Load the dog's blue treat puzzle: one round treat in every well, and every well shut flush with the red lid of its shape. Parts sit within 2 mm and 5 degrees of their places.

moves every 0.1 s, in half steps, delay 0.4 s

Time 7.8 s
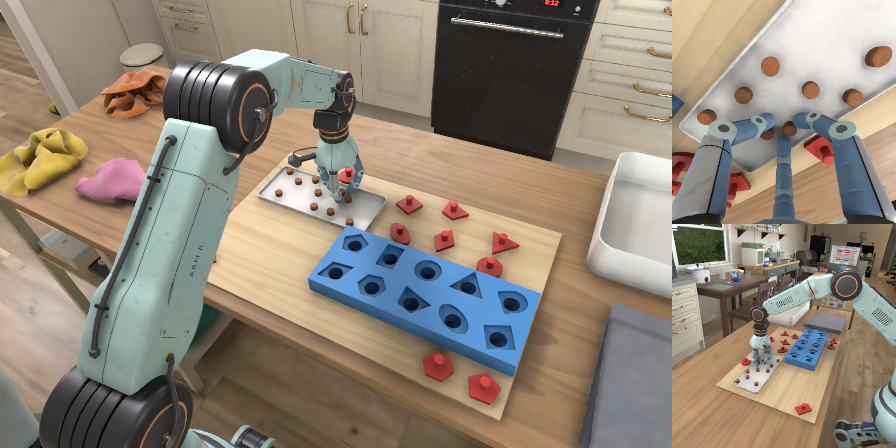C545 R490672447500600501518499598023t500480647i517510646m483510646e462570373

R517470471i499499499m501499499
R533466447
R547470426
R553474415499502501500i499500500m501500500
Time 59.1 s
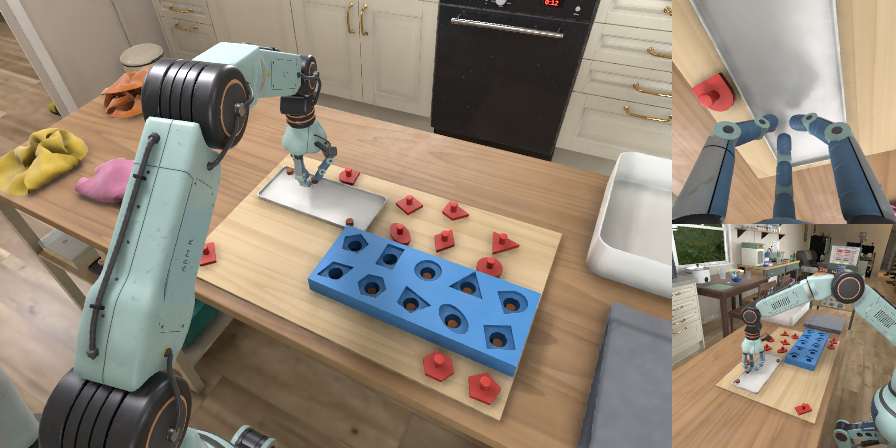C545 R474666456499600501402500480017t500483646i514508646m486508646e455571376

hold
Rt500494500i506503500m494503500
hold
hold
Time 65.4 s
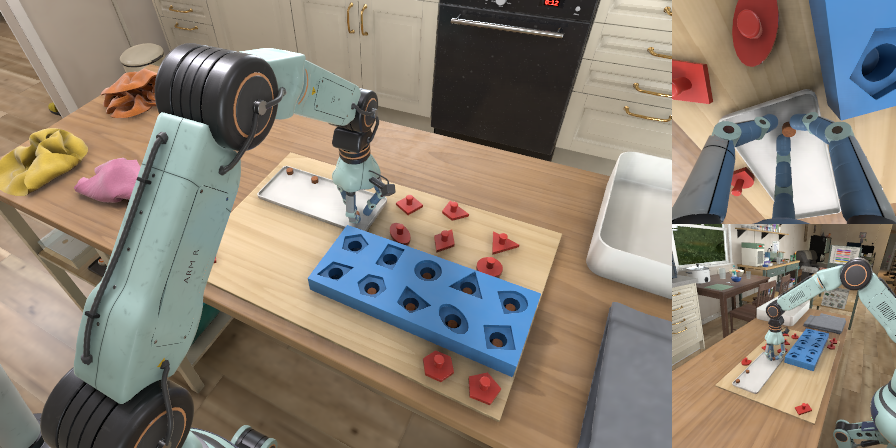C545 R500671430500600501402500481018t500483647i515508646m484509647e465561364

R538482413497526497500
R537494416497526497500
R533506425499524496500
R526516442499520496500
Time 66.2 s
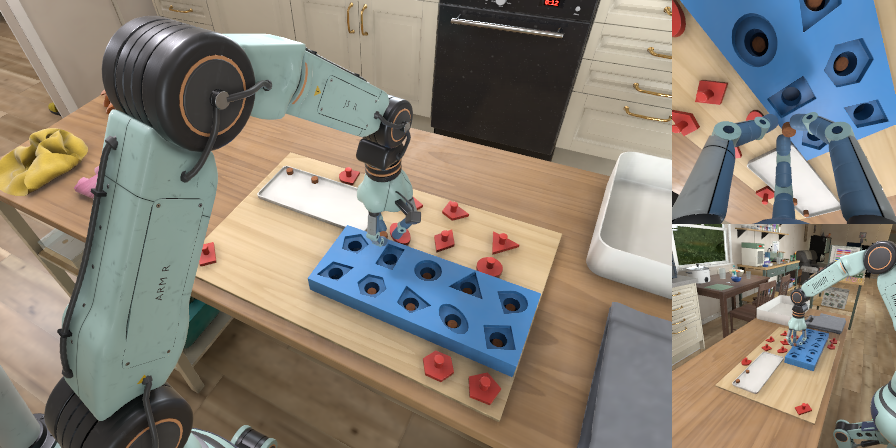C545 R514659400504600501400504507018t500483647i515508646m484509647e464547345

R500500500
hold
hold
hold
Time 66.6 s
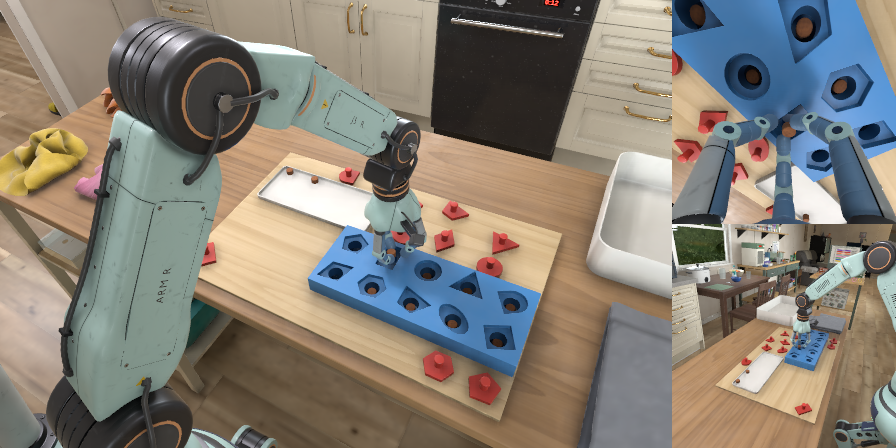C545 R516664394505600500401505516018t500483647i515508646m484509647e465547344

hold
Rt500497500i502501500m499501500
Rt500495500i505503500m497503500
Rt500494500i505503500m496503500
Rm497502500
hold
R495494510
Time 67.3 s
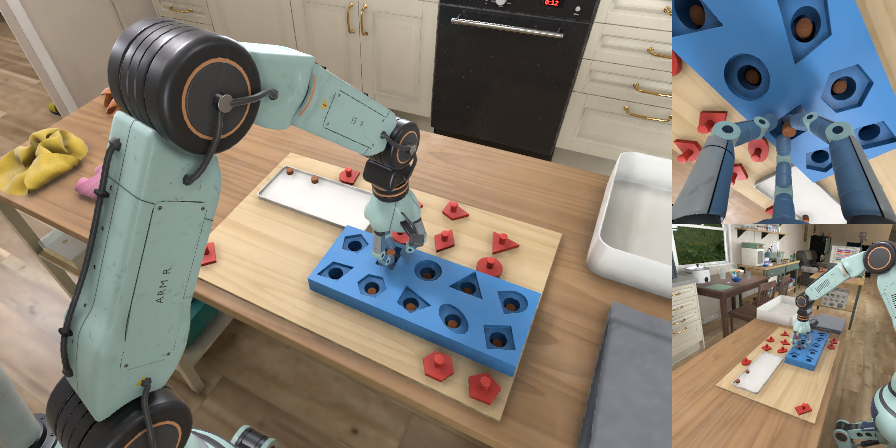C545 R516664394505600500401505515021t500482647i515509646m483509647e465547344

R486484523
R470480545501500501500
R455484570
R444490585500500503500
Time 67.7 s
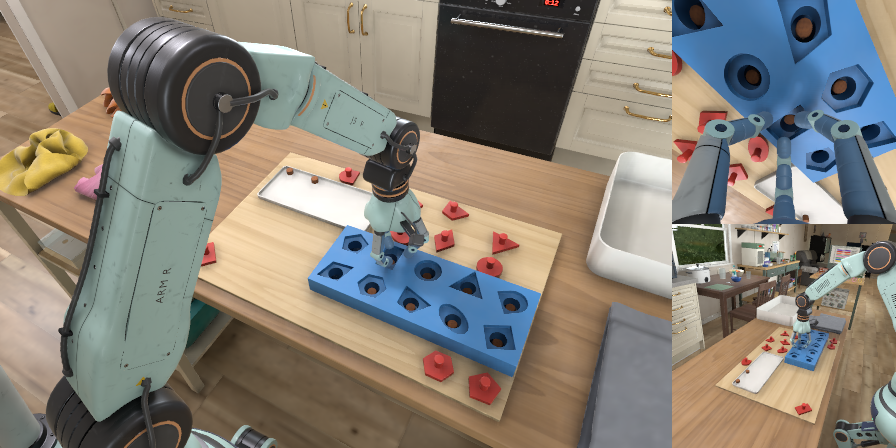C545 R516664394505600500401505515030t500477647i520511646m480511647e465547344

R441496590
R442498592
R442500589503500503500
R441504590501500504500
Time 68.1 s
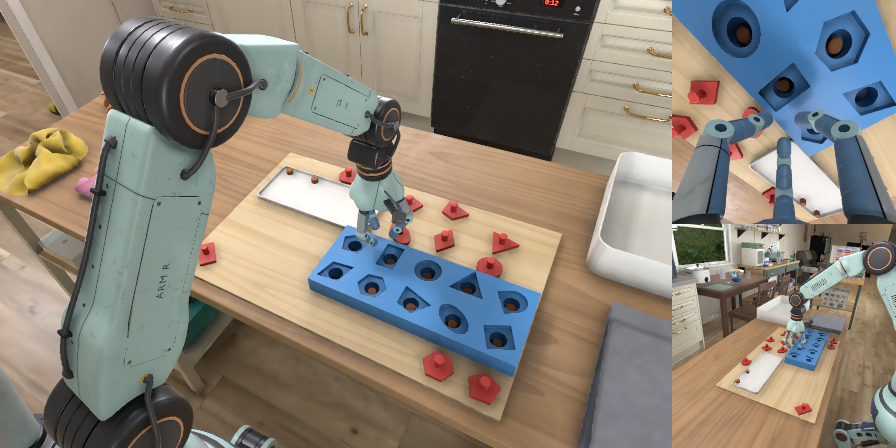C545 R509660406505600500401505515030t500477647i520511646m480512647e463548347

R444506590
R444508590503500503500
R444510587503500503500
R447512579
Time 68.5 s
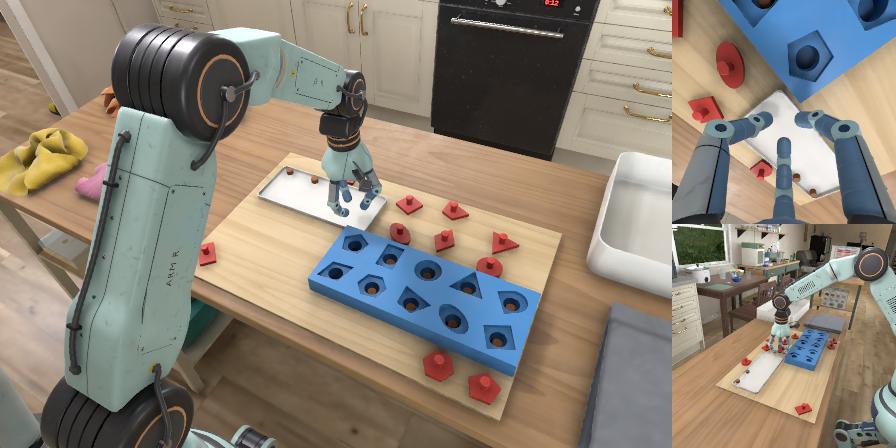C545 R495660426503600500401503516030t500477647i520511646m480512647e461553356

R456514568501500501500
R467514553
R477516537503500503500
R486512520
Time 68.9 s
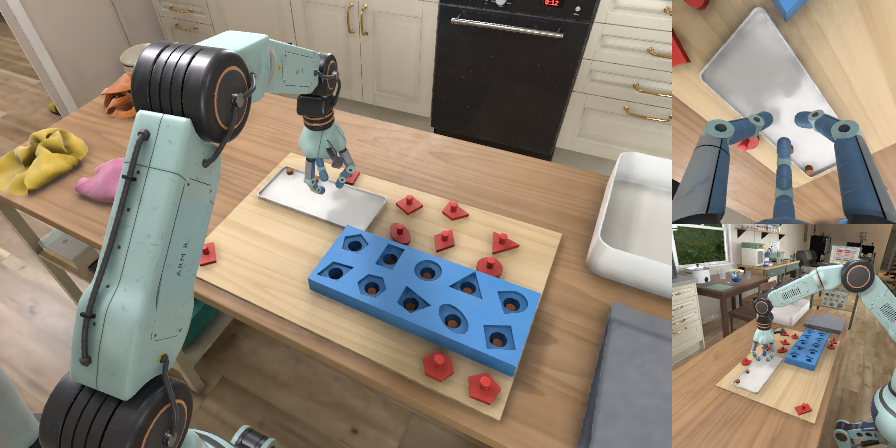C545 R483661445501600500401501516030t500477647i520511646m480512647e458562368

R494506508
hold
R500500500
hold
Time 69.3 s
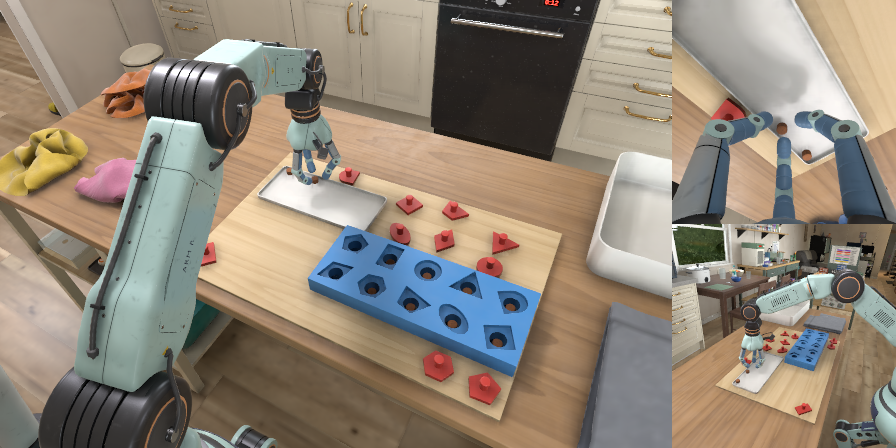C545 R476665455500600500401500516030t500477647i520511646m480512647e456571376

R494500505500498500500t500505500i496498500m504497500
R482500516500496500500
R466500531500492500500t500505500i496498500m505497500
R454498544500490500500t500503499i497498499m504498499
R448500547500490500500t500510496i488493494m512493494
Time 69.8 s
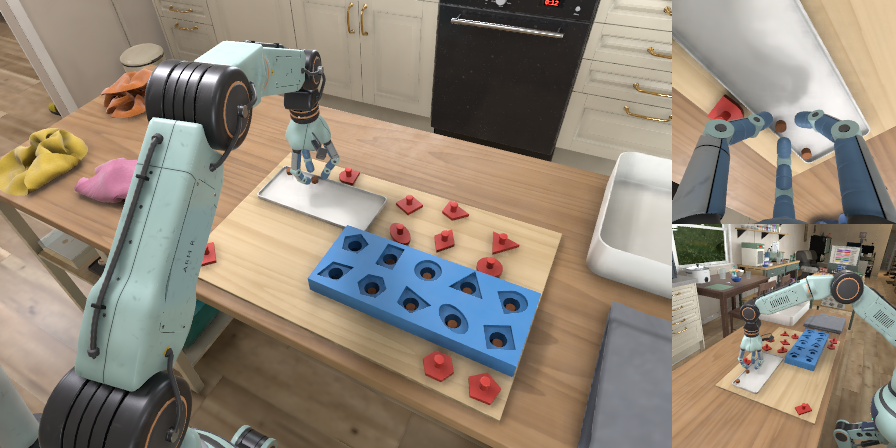C545 R475665456499600501401499516030t500477647i520511646m480512647e455571376

R454500541500490500500t500503499i497498499m504498498
R464498532500490500500t500506498i492496497m508496496
R474500525t500496502i505503503m495503503
R485500516500496500500
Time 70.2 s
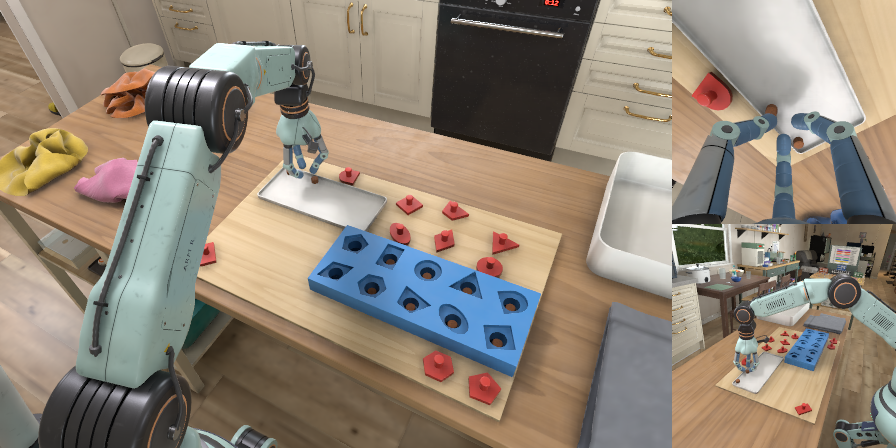C545 R468665462499600501401499510019t500482646i516509646m485508647e452576380

R494500505t500495502
hold
R500500500
hold
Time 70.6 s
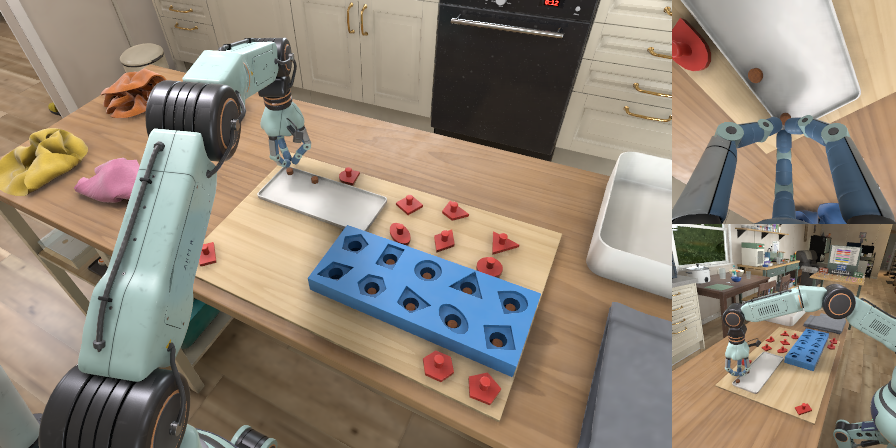C545 R460665470500600500400500504005t500488644i509505644m492505643e448583385

R500508500500498500500
R500520500503494500500
R500526500503494500500
R500522500500496500500
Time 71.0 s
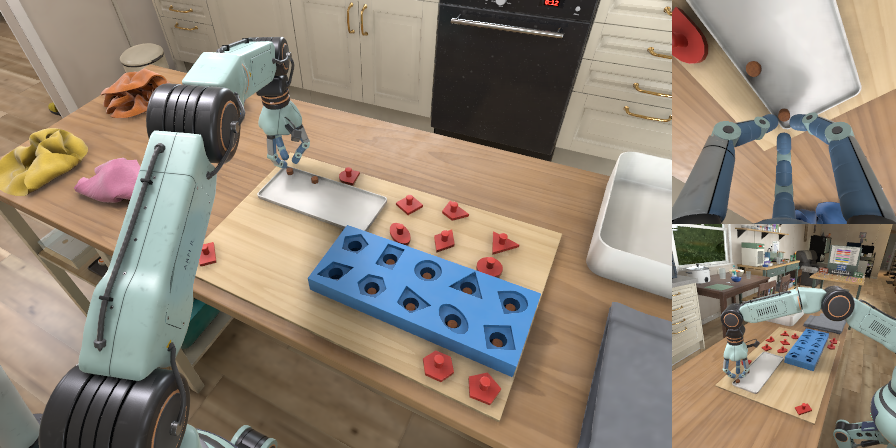C545 R459665470500600500400500503016t500483646i514508646m487508646e448584386

R502516496
R501506486
R500500476
R499500472
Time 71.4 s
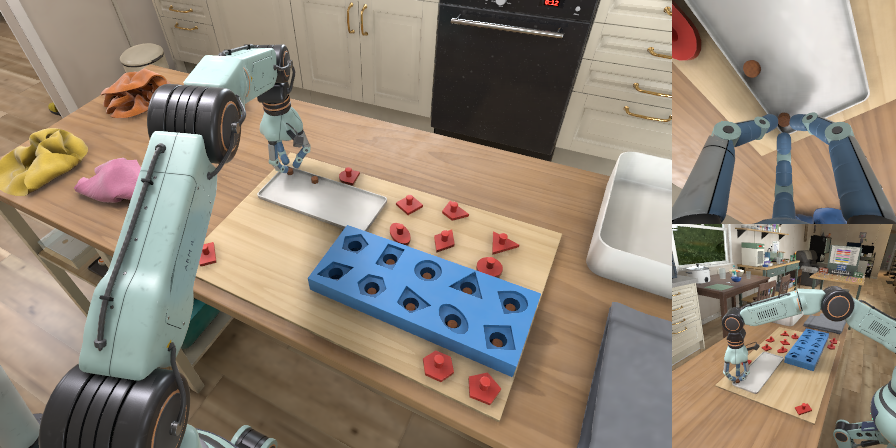C545 R459669470499600501400499499016t500483646i514508646m487508646e448584386

R500500476
R501500486
R500492494
R500482497
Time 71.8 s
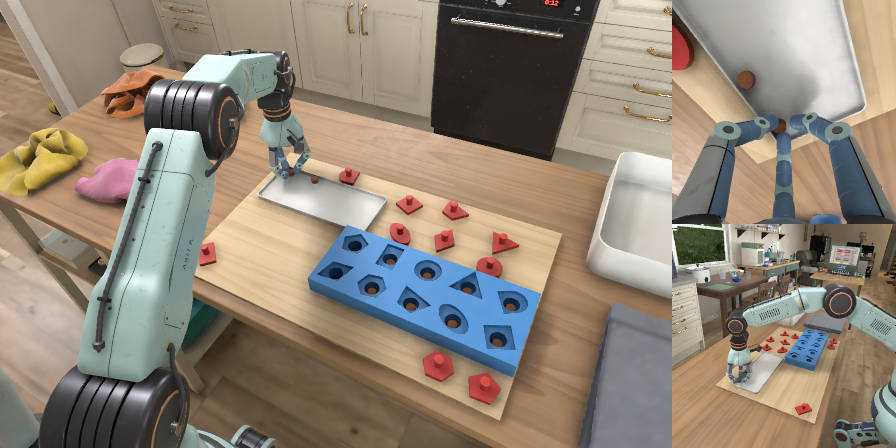C545 R459670467500600501400500499016t500484646i514508646m487508646e448581384

R504478502
R512480508
R514488509
R508492506
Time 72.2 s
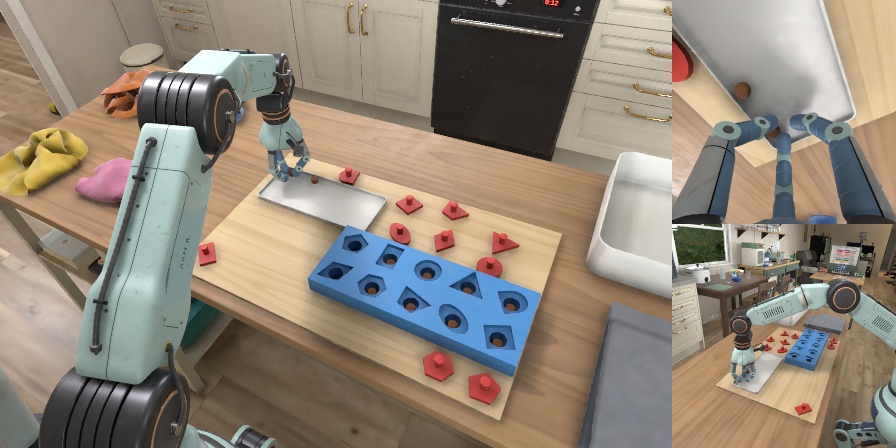C545 R459669464500600501400500499016t500483646i514508646m487508646e449577382

R501494501
hold
hold
hold
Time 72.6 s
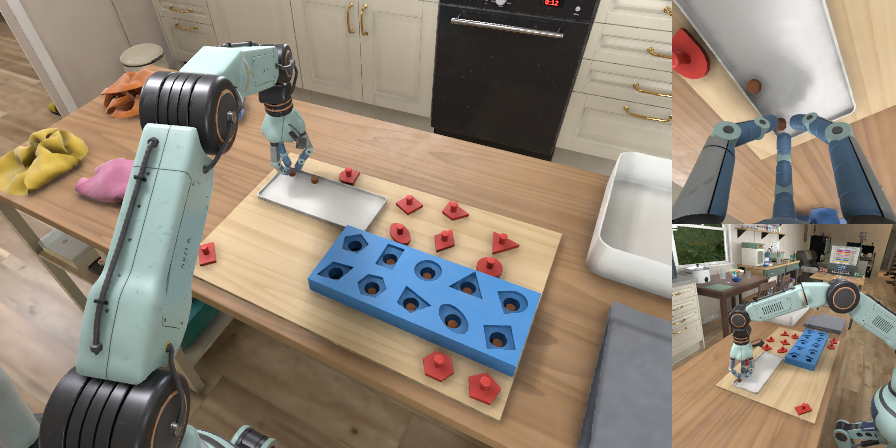C545 R461665465500600501400500499016t500483646i514508646m487508646e449577382

R497500511
R492498518
R494500514
hold
hold
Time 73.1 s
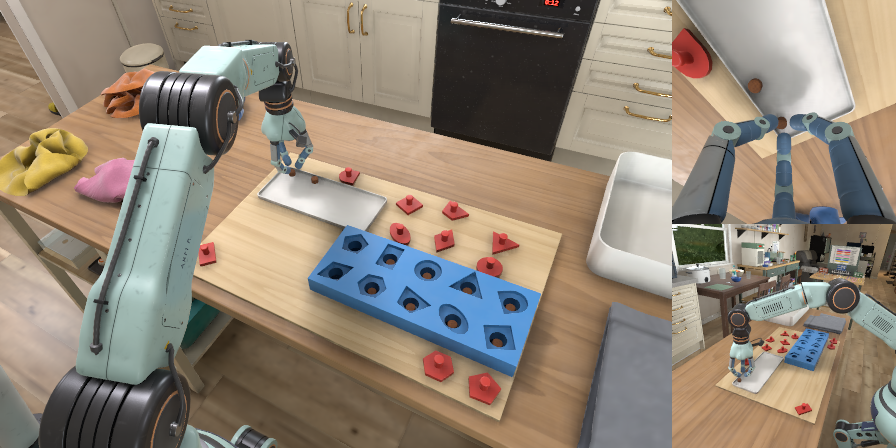C545 R461665465500600501400500499016t500483646i514508646m487508646e449577382

hold
R501514504
R502528506
R501528504
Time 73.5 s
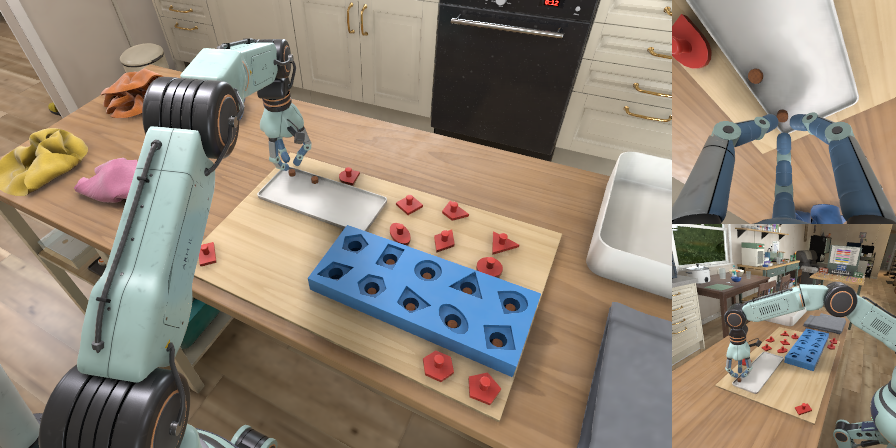C545 R460665468500600501400500499016t500483646i514508646m487508646e449580384

R500518500
R496510490
R493504480
R490498477
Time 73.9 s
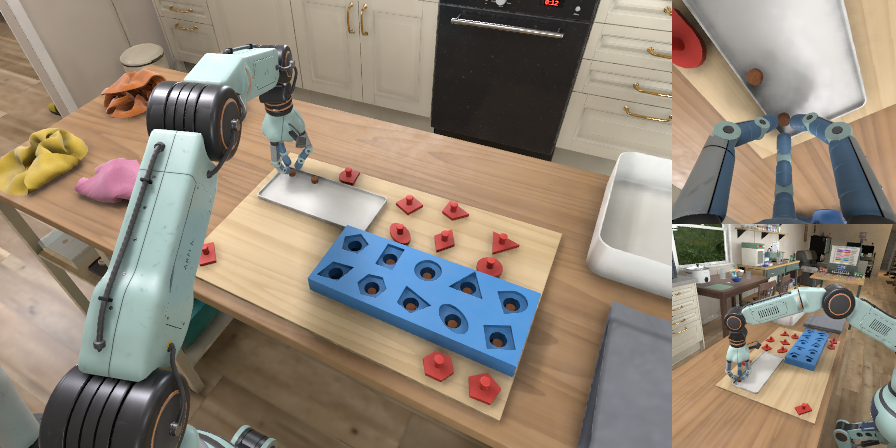C545 R461668469500600501400500499016t500483646i514508646m487508646e449582385

R489498475
R491500481
R496498490
R500488497
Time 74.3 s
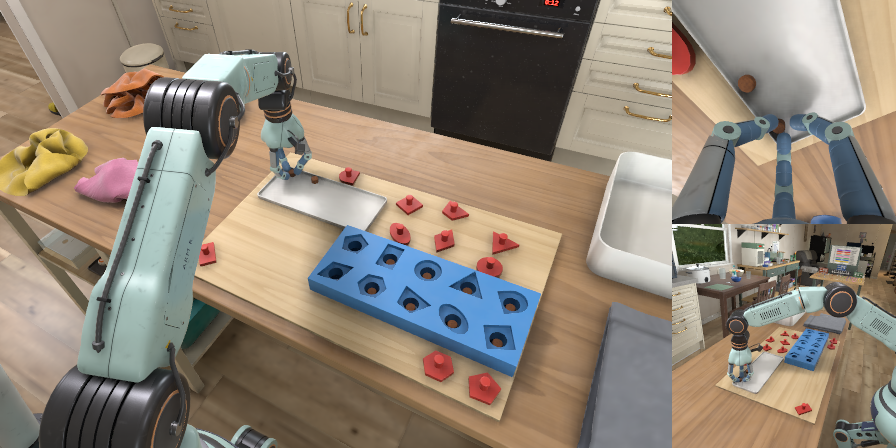C545 R460670466500600501400500499016t500483646i514508646m487508646e449581384

R503478500
R510478505
R516484509
R514492506
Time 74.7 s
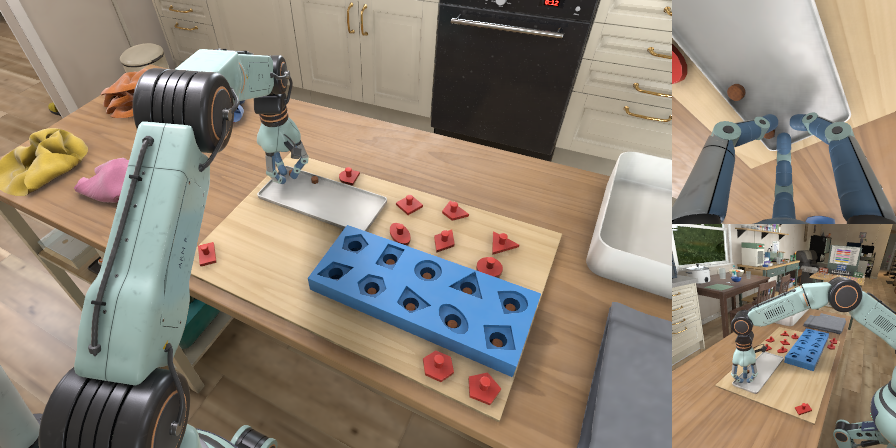C545 R458670463500600501400500499016t500483646i514508646m487508646e448576381

R505494503
hold
hold
hold
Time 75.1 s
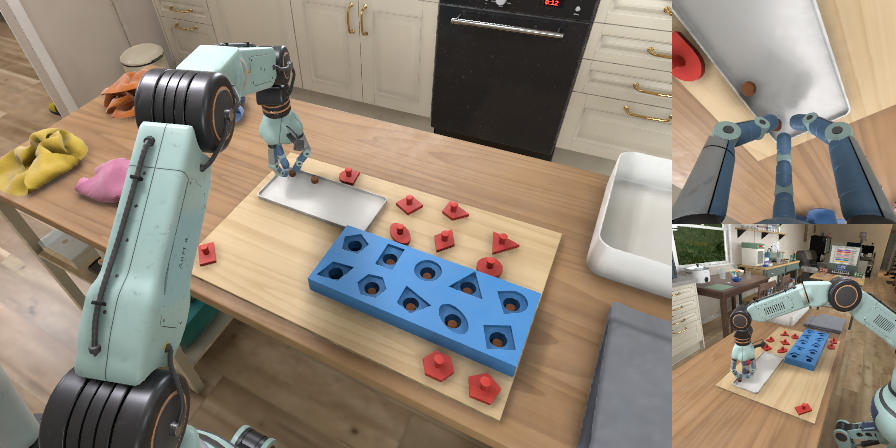C545 R461665464500600501400500499016t500483646i514508646m487508646e449576381

Rt500493500i506503500m494504500
hold
Rt500495500
hold
hold
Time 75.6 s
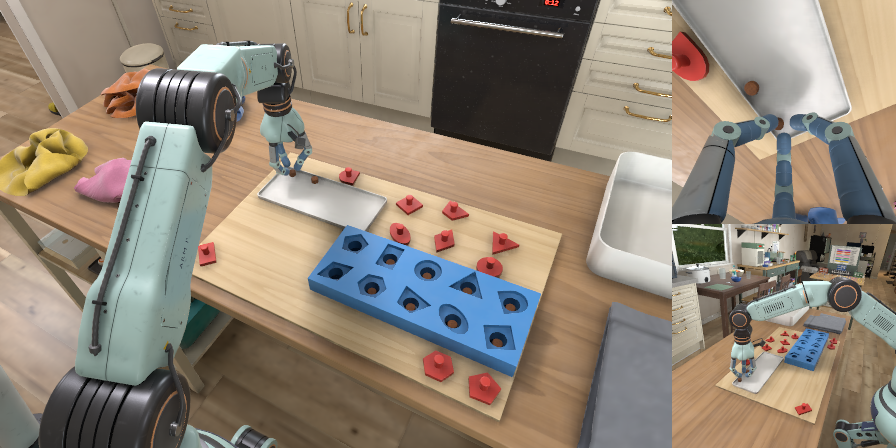C545 R461665464500600501400500499017t500483646i514508646m486508646e449576381

hold
R517500495t500505500i496498500m504498500
R537498491
R549498489t500505500m504498500
R552500489t500501500i499500500m501499500
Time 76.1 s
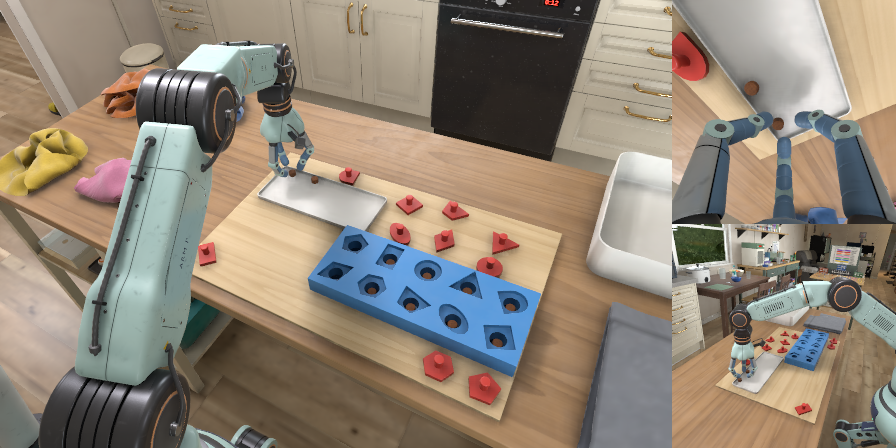C545 R461665464500600501400500499030t500477646i520511646m481512646e449576381

R543500491t500506497i492495496m508495496
R533500492t500501500i498499500m501499500
Rt500505498i494497497m506496497
R504500499t500510496i489494494m511493494
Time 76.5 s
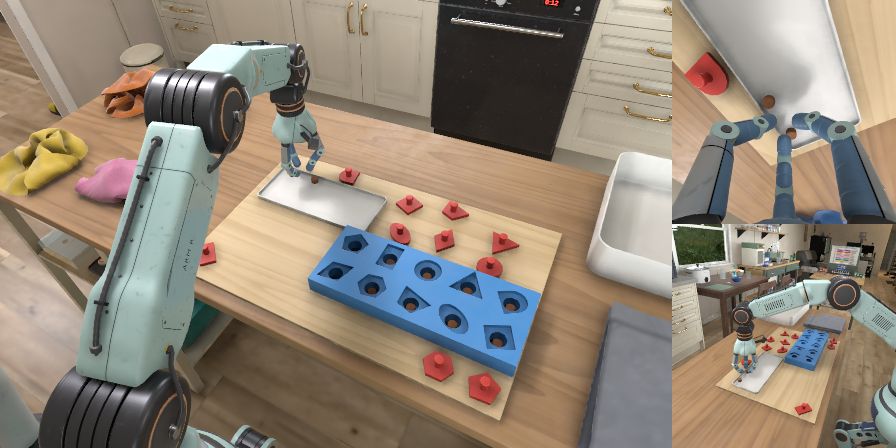C545 R469665462500600501400500499021t500482646i516509646m484510646e452576380

Rt500501500i499499500m501499500
Rt500502500i496497499m504498499
R500502500t500493503i507504504m493505504
R500514500
